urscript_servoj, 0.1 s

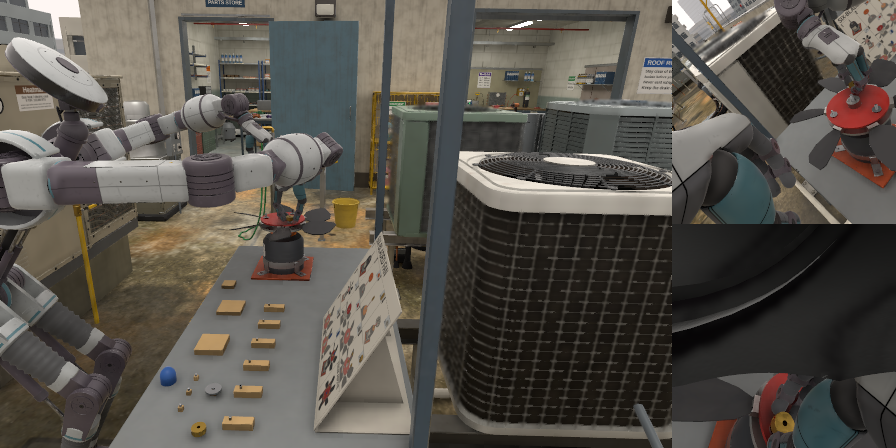R joints 123 10 -87 61 126 -103 -101, 751 88 215, 0 -1 -100, -93 38 0, 18, tips 22 38 153, 33 77 154, 9 76 154. L joints 148 84 -99 115 97 -68 5, 638 414 329, 1 0 -100, -89 46 0, 27, tips 21 -35 153, 34 -81 155, 9 -82 155. Torso joints 377. Base. Camera 753 -1294 637, 10 94 -31, 99 -10 2
servoj([2.1438, 0.1670, -1.5223, 1.0583, 2.1933, -1.7950, -1.7701]) # right
rq_move(215) # right
set_thumb([0.022, 0.038, 0.153]) # right
set_index([0.033, 0.077, 0.154]) # right
set_middle([0.009, 0.076, 0.154]) # right
servoj([2.5841, 1.4595, -1.7256, 2.0063, 1.6861, -1.1796, 0.0960]) # left
rq_move(198) # left
set_thumb([0.021, -0.035, 0.153]) # left
set_index([0.034, -0.081, 0.155]) # left
set_middle([0.009, -0.082, 0.155]) # left
set_torso([0.377])
set_base([0.000, 0.000, 0.0000])

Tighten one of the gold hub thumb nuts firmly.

servoj([2.1436, 0.3050, -1.5211, 1.2443, 2.1965, -1.4697, -1.3278]) # right
rq_move(247) # right
set_thumb([0.022, 0.046, 0.151]) # right
set_index([0.033, 0.073, 0.153]) # right
set_middle([0.009, 0.073, 0.153]) # right
servoj([2.5860, 1.4602, -1.7240, 2.0059, 1.6873, -1.1821, 0.0952]) # left
set_thumb([0.022, -0.035, 0.153]) # left
set_index([0.033, -0.081, 0.155]) # left
set_torso([0.376])
set_base([0.000, 0.000, 0.0001])
